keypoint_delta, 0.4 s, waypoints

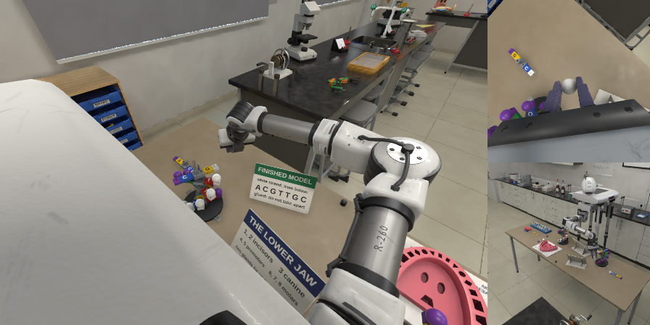R -38 492 604, -14 87 48, 97 2 25, 28. Base. Head 44 43. Camera 662, 0 68 73, 100 0 0

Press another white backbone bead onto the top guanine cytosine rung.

R474454423492500490479500498 B500500500
